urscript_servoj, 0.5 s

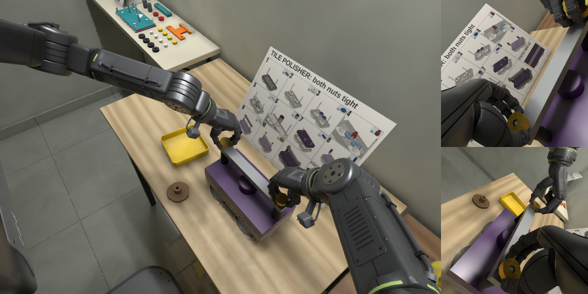R joints 59 35 -88 76 101 -47 -62, 501 -99 170, 0 -3 -100, 2 100 -3, 21, tips 11 23 104, 21 56 104, 6 57 104, -9 34 53, -17 33 47. L joints 38 39 -69 99 27 -53 40, 499 113 169, -1 1 -100, -91 41 2, 21, tips 14 -23 104, 21 -55 104, 4 -56 104, -8 -34 52, -17 -33 47. Torso joints 942. Base. Camera 213 -239 724, 38 49 -79, 80 -60 0
servoj([1.0301, 0.6092, -1.5372, 1.3304, 1.7683, -0.8180, -1.0852]) # right
rq_move(189) # right
set_thumb([0.011, 0.023, 0.104]) # right
set_index([0.021, 0.056, 0.104]) # right
set_middle([0.006, 0.057, 0.104]) # right
set_ring([-0.009, 0.034, 0.053]) # right
set_little([-0.017, 0.033, 0.047]) # right
servoj([0.6607, 0.6844, -1.1963, 1.7339, 0.4628, -0.9178, 0.7002]) # left
rq_move(189) # left
set_thumb([0.014, -0.023, 0.104]) # left
set_index([0.021, -0.055, 0.104]) # left
set_middle([0.004, -0.056, 0.104]) # left
set_ring([-0.008, -0.034, 0.052]) # left
set_little([-0.017, -0.033, 0.047]) # left
set_torso([0.942])
set_base([0.000, 0.000, 0.0000])

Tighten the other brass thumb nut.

servoj([0.8103, 0.6962, -1.3898, 1.7204, 0.5163, -0.8194, 0.7416]) # right
rq_move(231) # right
set_thumb([0.015, 0.031, 0.102]) # right
set_index([0.019, 0.052, 0.104]) # right
set_middle([0.005, 0.052, 0.104]) # right
set_ring([-0.008, 0.034, 0.049]) # right
set_little([-0.017, 0.033, 0.044]) # right
servoj([0.9267, 0.6522, -1.3783, 1.3575, 1.6905, -0.8600, -1.0646]) # left
rq_move(232) # left
set_thumb([0.013, -0.032, 0.101]) # left
set_index([0.019, -0.051, 0.103]) # left
set_middle([0.005, -0.051, 0.103]) # left
set_ring([-0.008, -0.033, 0.049]) # left
set_little([-0.017, -0.033, 0.044]) # left
set_base([0.000, 0.000, -0.0003])
